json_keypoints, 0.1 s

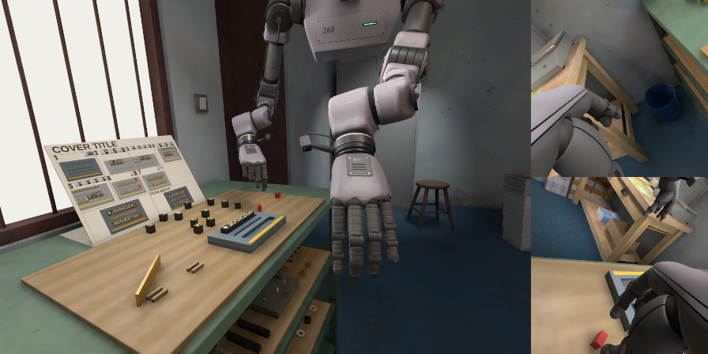R 225 -284 93, -1 0 -100, 86 50 -1, 17, tips 15 24 124, 22 69 126, 5 43 74, -11 40 66, -27 38 60. L 621 -39 105, 0 0 -100, -100 0 0, 96, tips 15 12 123, 26 -105 124, 5 -106 125, -16 -106 122, -40 -102 103. Base. Camera 990 -59 292, -95 -25 -21, -24 97 -5
{"right": {"points": [225.7, -283.9, 213.2, 208.8, -292.9, 93.3, 240.6, -274.5, 93.1], "thumb": [14.8, 24.1, 124.4], "index": [22.4, 68.5, 125.6], "middle": [5.0, 43.2, 74.2], "ring": [-11.3, 40.0, 65.8], "little": [-27.1, 37.9, 59.7]}, "left": {"points": [621.6, -38.4, 224.5, 563.5, -38.5, 104.6, 679.5, -38.5, 104.5], "thumb": [15.0, 12.0, 123.1], "index": [25.9, -105.4, 124.4], "middle": [5.0, -106.2, 125.3], "ring": [-16.1, -106.3, 121.7], "little": [-39.7, -102.0, 103.2]}, "base": [0.0, 0.0, 0.000]}

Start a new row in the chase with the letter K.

{"right": {"points": [222.5, -302.7, 213.1, 203.8, -304.7, 93.2, 240.7, -301.6, 93.1], "thumb": [14.9, 24.2, 124.4], "index": [22.8, 67.8, 125.5], "middle": [5.0, 43.2, 74.3], "ring": [-11.4, 39.9, 65.9], "little": [-27.4, 38.1, 59.2]}, "left": {"points": [621.5, -38.0, 224.5, 563.5, -38.0, 104.4, 679.5, -38.0, 104.5]}, "base": [0.1, 0.0, 0.000]}
